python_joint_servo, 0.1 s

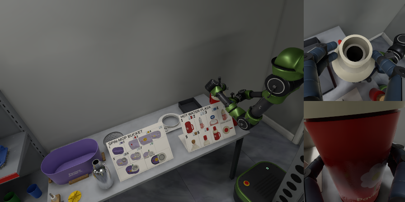R joints -7 24 40 86 -88 -23, 618 60 118, 55 83 -10, 84 -55 0, 108, tips 0 -61 146, 12 64 147, -12 64 147. L joints 2 14 101 63 -103 50, 620 73 270, 58 -50 -64, -66 -75 -1, 66, tips 0 42 146, 12 -41 147, -12 -41 146. Torso joints 633. Base. Camera -332 1090 1205, 74 -31 -60, -47 -87 -14
right.servo_j([-0.119, 0.414, 0.699, 1.500, -1.537, -0.399])
right.gripper.move(0.108)
right.move_thumb(0.000, -0.061, 0.146)
right.move_index(0.012, 0.064, 0.147)
right.move_middle(-0.012, 0.064, 0.147)
left.servo_j([0.037, 0.249, 1.771, 1.100, -1.798, 0.877])
left.gripper.move(0.066)
left.move_thumb(0.000, 0.042, 0.146)
left.move_index(0.012, -0.041, 0.147)
left.move_middle(-0.012, -0.041, 0.146)
torso.move(0.633)
base.move(0.000, 0.000, 0.000)

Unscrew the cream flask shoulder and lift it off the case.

right.servo_j([-0.116, 0.431, 0.673, 1.489, -1.555, -0.409])
right.gripper.move(0.093)
right.move_thumb(0.000, -0.021, 0.145)
right.move_index(0.012, 0.032, 0.148)
right.move_middle(-0.012, 0.031, 0.148)
left.servo_j([0.055, 0.299, 1.708, 1.140, -1.899, 0.817])
